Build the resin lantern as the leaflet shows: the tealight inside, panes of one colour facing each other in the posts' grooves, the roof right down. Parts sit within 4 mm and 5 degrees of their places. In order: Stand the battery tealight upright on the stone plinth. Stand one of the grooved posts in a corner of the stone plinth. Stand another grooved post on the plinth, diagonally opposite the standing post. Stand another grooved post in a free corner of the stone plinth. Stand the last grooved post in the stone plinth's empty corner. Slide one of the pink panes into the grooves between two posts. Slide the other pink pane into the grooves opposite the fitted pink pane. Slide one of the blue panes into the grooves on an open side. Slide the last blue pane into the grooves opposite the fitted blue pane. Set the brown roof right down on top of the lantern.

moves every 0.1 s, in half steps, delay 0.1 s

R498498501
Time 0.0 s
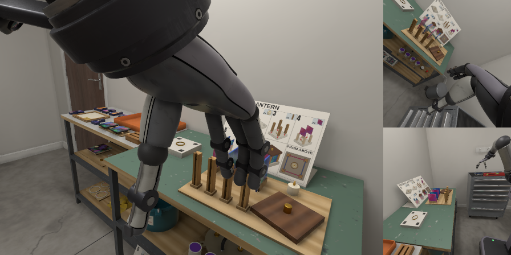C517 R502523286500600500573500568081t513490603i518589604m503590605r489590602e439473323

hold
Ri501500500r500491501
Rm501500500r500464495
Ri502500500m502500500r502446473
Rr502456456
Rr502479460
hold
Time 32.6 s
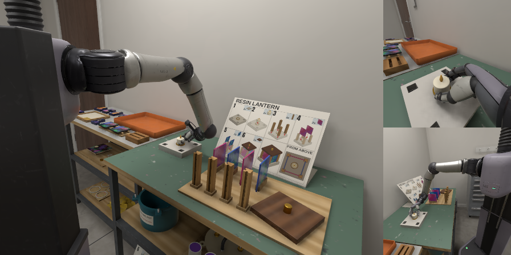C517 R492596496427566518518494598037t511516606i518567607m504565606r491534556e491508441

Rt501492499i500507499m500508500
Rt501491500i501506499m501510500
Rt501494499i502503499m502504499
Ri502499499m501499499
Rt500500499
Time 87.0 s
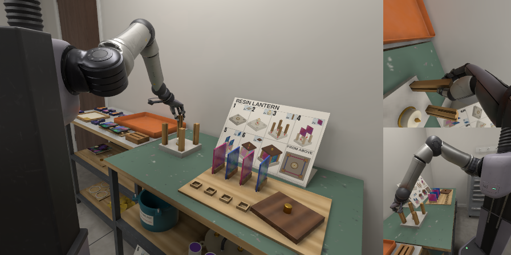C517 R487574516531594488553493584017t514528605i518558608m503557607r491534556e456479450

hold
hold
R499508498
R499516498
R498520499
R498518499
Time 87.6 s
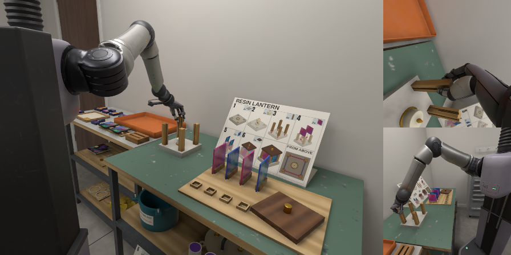C517 R487576516531594488553493584017t514528605i518558608m503557607r491534556e455481451

hold
R497504497
hold
hold
hold
Rt499501500i500496499m500496499
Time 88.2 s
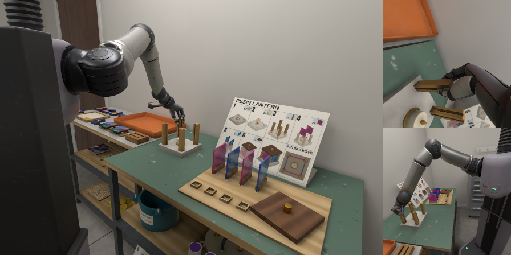C517 R487578516531594488553493584017t514528605i518558608m503557607r491534556e455482452

Rt499500500i500499500m500499500
Rt500499500i500501500m500501500
Rt500499500i500503500m500503500
Rt500498500i499504500m500504500
Rt500496500i499505500m500505500
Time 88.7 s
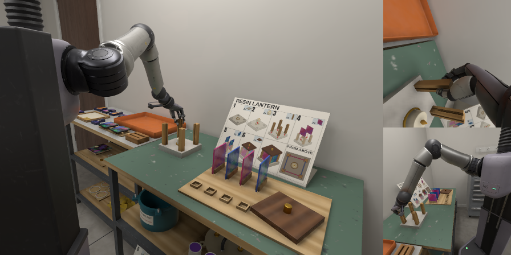C517 R487578516531594488553493584022t513525605i518560607m503559607r491534556e455482452

Rt500490500i500508499m501508499
Ri502504498m502504498
Ri502501498m502501498
Ri502498499
hold
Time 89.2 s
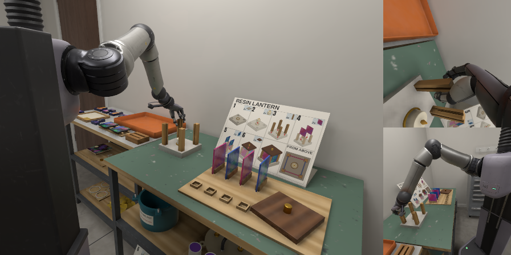C517 R487578516531594488553493584036t513516605i520564606m505564605r491534556e455482452

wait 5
R499478498t499506500i500494500m500495500
R501456496500502500500
R512436481500510500500i500494500m500495500
R528430460499520502500t500504499i500498500m500499500
R556446429499538502500t500501500i500498500m500498500
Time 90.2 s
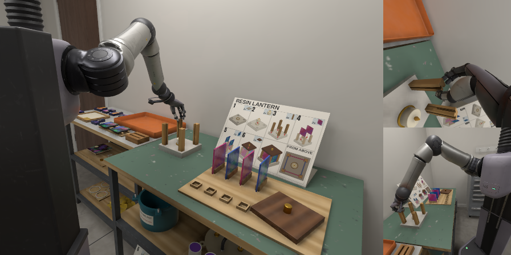C517 R489570514530594487557493582024t512522605i520558606m505559605r491534556e457475448

R578470402499552504500i500499500e528458468
R594490383499564504500t500499500
R601498375501568504500
R604500372501570502500
R604502372501570502500
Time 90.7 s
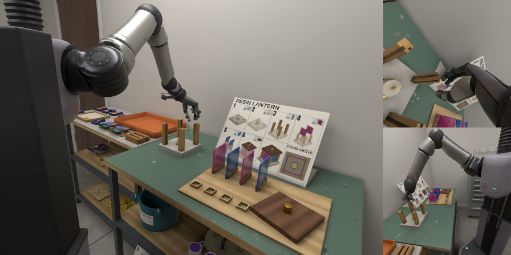C517 R509566489518595476587495548023t512522605i520557606m505558605r491534556e465468441

R602502371501570502500e556492470
R602502371501568502500e559496467
R602502369501568502500e564500464
R602500369501568502500e570506460
R604500370501568502500e571510456
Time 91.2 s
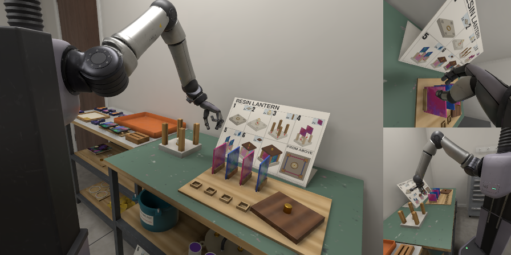C517 R530567461502596472600498498023t512522605i520557606m505558605r491534556e479467433

R602502371501568502500e572516454
R599502374502568501500
R593504379504564501500
R580512394502556501500
R565522412502544501500
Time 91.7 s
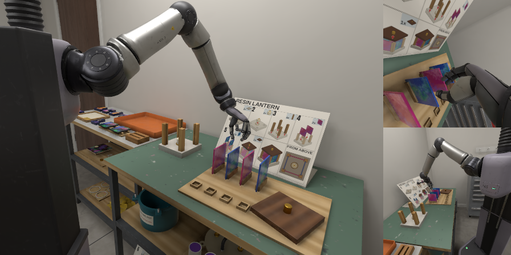C517 R551568434487597478587500451023t512522605i520557606m505558605r491534556e494471422

R544530442501530498500
R525532465501518498500
R511524484
hold
hold
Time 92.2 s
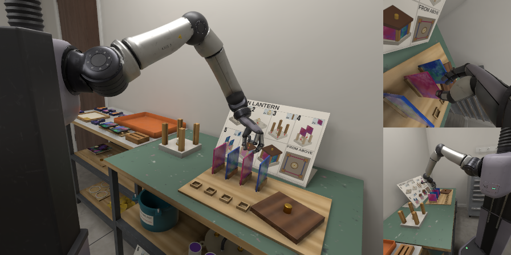C517 R557574426484597480579500439023t512522605i520557606m505558605r491534556e500477419

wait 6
R498498501
hold
hold
hold
R498508501
R496520501
R496530501
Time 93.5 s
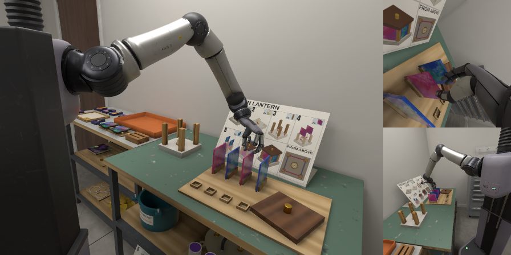C517 R557575426485597480579500439023t512522605i520557606m505558605r491534556e500478420

R498534499e507526512
R499532498
R498530499
hold
R498508499
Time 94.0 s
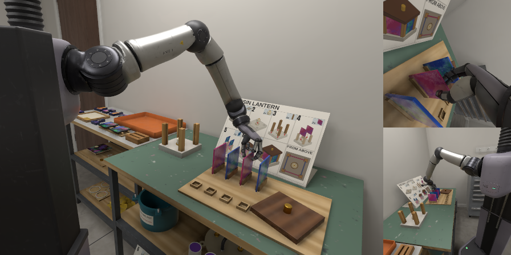C517 R557582427485597480579500439023t512522605i520557606m505558605r491534556e502483422

hold
hold
Rt501507500i498497500m498497500
Rt500507500m498496500
Rt500507500i499497500
Rt501508499i500497500m500496500
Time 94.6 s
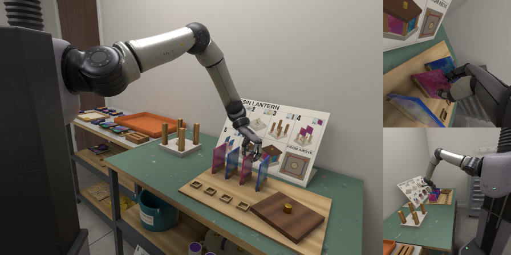C517 R557583427485597480579500439015t513527605i518554606m503555605r491534556e502483422

Rt501508499i500496500m500496499
Ri500496500m500495499
Ri499495499m500495499
Rt500503500i499495499m500495499
Rt500504499i499494498m501495499
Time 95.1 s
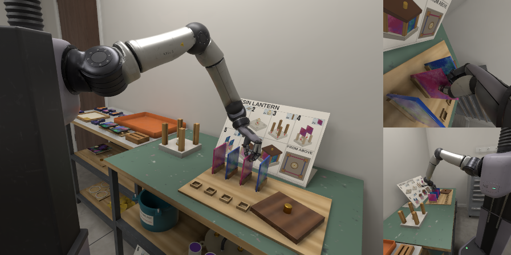C517 R557583427485597480579500439003t514534604i518549605m503549605r491534556e502483422

Rt500507498i500494498
Rm501496498
Rt499507497
hold
hold
R498490499
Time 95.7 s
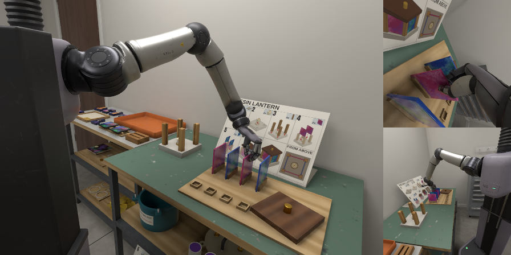C517 R557583427485597480579500439001t513534604i518547605m504547604r491534556e502483422

R498480499
R498470499
R496468499
R498468499
R498470499
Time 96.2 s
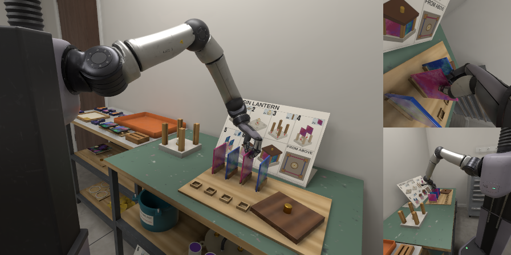C517 R557578426485597480579500439001t513534604i518547605m504547604r491534556e501480421

R498478499
hold
hold
R498498499
hold
hold
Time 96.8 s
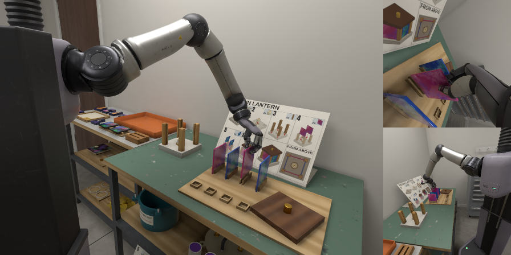C517 R557575426485597480579500439001t513534604i518547605m504547604r491534556e500478420

R498478501500498500500
R494454505
R488426513500492500500
R479406523500486500500e463440489
R461394547500474500500e446428493
R444392571498462499500
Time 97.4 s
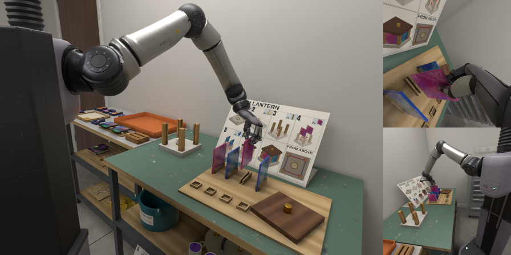C517 R555563429486597479583500444001t513534604i518547605m504547604r491534556e494467418

R425404595498448499500
R414420611500440500500
R407440621500434500500
R404454624500432500500e443470511
R401462626500430500500e448478514
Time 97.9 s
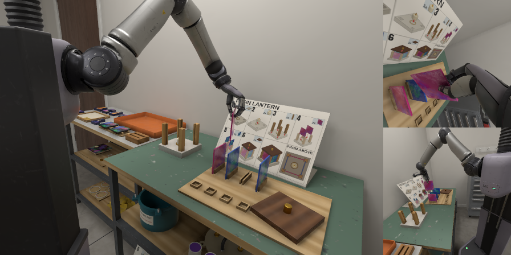C517 R539545452496597475598500482001t513534604i518547605m504547604r491534556e480455419

R401466628500430500500e456484514
R399468627500428500500e467490513
R401468628500428500500e473496515
R401468626500430500500e479502517
R402470624502430501500e486508521
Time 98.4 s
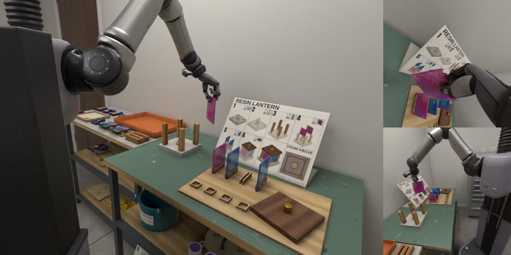C517 R517537483511596476592499540001t513534604i518547605m504547604r491534556e472453423

R404482622502432501500e490514528
R411500614502436501500e494522536
R427528594501448502500e494530544
R445550567501460502500e494534544
R468558539502476501500e493530538
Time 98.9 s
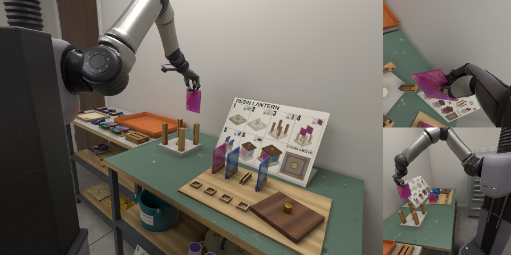C517 R501538505519597483568500573001t513534604i518547605m504547604r491534556e469458431

R484552518e494524529
R494540505e494518521
R496528499
R499516498
R499506498
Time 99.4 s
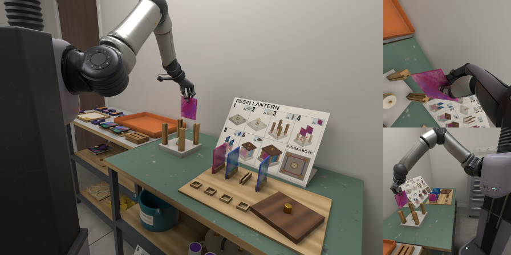C517 R498548509521597485562499578001t513534604i518547605m504547604r491534556e468462435

hold
hold
hold
hold
hold
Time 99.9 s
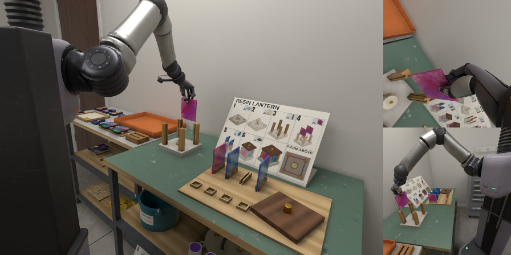C517 R498548509520597485562499578001t513534604i518547605m504547604r491534556e468462435

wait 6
R497502497500498500500
R497506497
R497508495
R499510498
R499510498
